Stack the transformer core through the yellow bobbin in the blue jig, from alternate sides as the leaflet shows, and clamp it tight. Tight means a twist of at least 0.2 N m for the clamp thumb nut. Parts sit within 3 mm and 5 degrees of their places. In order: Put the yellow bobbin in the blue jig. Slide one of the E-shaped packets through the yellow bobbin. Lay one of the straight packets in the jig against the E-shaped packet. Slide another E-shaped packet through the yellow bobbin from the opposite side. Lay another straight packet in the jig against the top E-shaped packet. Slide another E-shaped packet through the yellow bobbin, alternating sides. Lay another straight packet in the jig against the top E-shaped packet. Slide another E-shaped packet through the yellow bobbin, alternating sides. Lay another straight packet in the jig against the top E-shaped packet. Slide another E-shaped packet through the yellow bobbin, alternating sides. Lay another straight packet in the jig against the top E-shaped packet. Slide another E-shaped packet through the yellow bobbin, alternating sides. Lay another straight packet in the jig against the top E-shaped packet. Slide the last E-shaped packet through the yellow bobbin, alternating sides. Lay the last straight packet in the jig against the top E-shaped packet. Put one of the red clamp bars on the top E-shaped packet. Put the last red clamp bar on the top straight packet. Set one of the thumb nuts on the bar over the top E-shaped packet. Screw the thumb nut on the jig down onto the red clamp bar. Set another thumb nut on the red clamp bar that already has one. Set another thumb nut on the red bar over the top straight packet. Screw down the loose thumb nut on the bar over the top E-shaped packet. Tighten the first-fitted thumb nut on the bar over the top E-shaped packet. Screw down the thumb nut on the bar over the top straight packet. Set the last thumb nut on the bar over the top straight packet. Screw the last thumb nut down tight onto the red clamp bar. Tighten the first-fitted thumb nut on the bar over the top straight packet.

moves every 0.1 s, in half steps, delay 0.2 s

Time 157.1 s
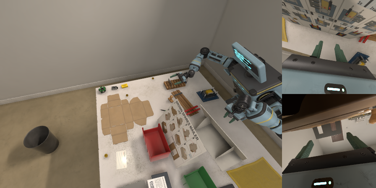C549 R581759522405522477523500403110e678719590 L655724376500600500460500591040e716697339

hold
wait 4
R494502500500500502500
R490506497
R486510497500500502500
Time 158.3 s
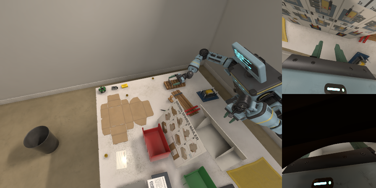C549 R577762522405519477524500403104e676722589 L655724376500600500460500591040e716697339

R494500500500500500478
R498502500
hold
hold
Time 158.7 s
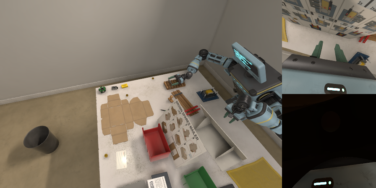C549 R575762521404518477523500403096e674722586 L655724376500600500460500591040e716698339

R500500500
R500498500
R500492500
R500478500
R500464500
R502452498
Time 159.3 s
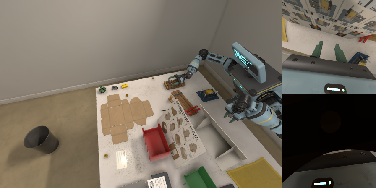C549 R575761521404519477523500403096e674722587 L655724376500600500460500591040e716698339

R506446496500498502500
R517448479498488502500
R528458457496474500500
R544472428494458500500
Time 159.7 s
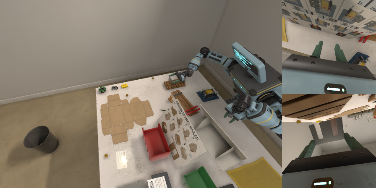C549 R576751520405518476525500403096e676717588 L655724376500600500460500591040e716698339

R557486405494446498500
R568494387496436496500
R576498384500432494500
R582500384509432490500
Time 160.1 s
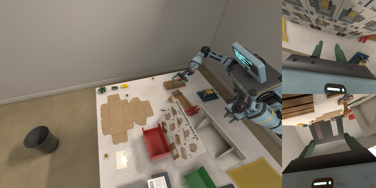C549 R586746503419518444556496417096e678716590 L655724376500600500460500591040e716698339

R586502386515436487500
R592502391523438483500
R594506399529442484500
R599506407537446484500
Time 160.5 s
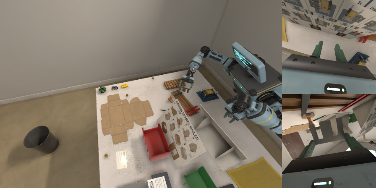C549 R604746477457529414588494454096e674713585 L655724376500600500460500591040e716698339

R603508415543452486500e479404401
R604506423551458491500e487414397
R608506432556460495500e494426392
R607508444558464501500e502436392
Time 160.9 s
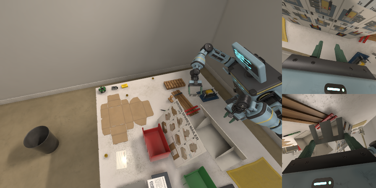C549 R626748458497557418599491489096e668693567 L655724376500600500460500591040e716697339

R607510456560468507500e510444394
R604512471561472511500e516452395
R603516489565476515500e522460397
R596518511565482517500e523472407
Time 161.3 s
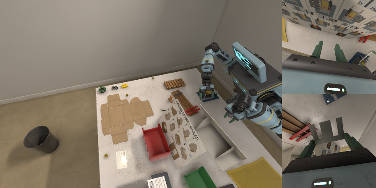C549 R649750446512587453599492512096e668678543 L655724376500600500460500591040e716697339

R586520531563486519500e520484419
R568522544555490517500e513494439
R550526547545494514500e502508454
R530530542530496510500e489522475
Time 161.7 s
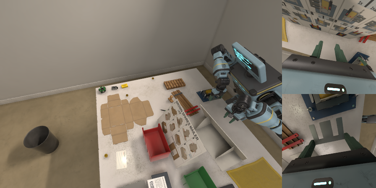C549 R669754450502600501598498522096e673672523 L656724376500600500460500591040e716697339

R512532531516498507500e482526493
R505526520508500502500e482526501
R501516512e484522505
R500508504e492510506
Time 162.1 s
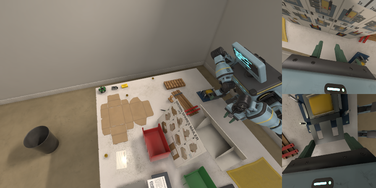C549 R674759457495598519597500524096e671675517 L655724376500600500460500591040e716697339

hold
hold
R500498500
hold
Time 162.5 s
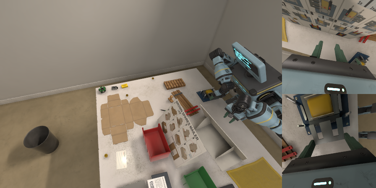C549 R675762459495598521597500524096e669678517 L655724376500600500460500591040e716697339

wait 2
R498502502e494508506
R496506504498500500500e485520511
R496508506496500498500e483522517
R495510510e485518519
R495508512498500500500e487518517
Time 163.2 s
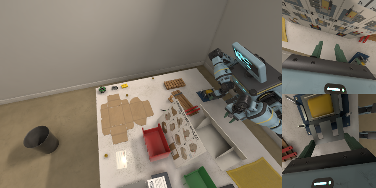C549 R674762459495598520597500524096e668680519 L656724376500600500460500591040e716697339

R495504512e489516517
R497502510e489516517
R498500508e491514514
R498500506
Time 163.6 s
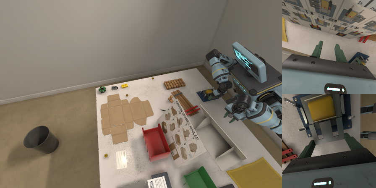C549 R673764461496598518597500524096e665684523 L655724376500600500460500591040e716697339

R498500504
R498500502500500500500
hold
hold
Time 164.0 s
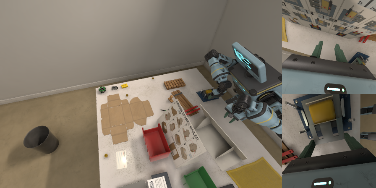C549 R673764463496598518597500524096e664686525 L656724376500600500460500591040e716697339

R498498504
R498498508498500500500
R495498516
R495498524498500500500
R490498530498500500500
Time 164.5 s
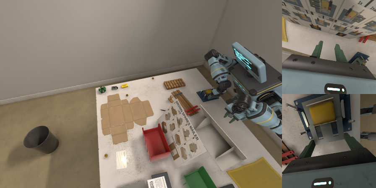C549 R673764464496598518597499523096e664686526 L656724376500600500460500591040e716697339

R490498532
R490498530
R493498526500498500500
R495498516
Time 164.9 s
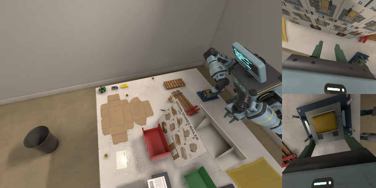C549 R671764469497599516597500523096e663686533 L656724376500600500460500591040e716697339

R496498508500500500510
R498498504500500500505
hold
R500496498
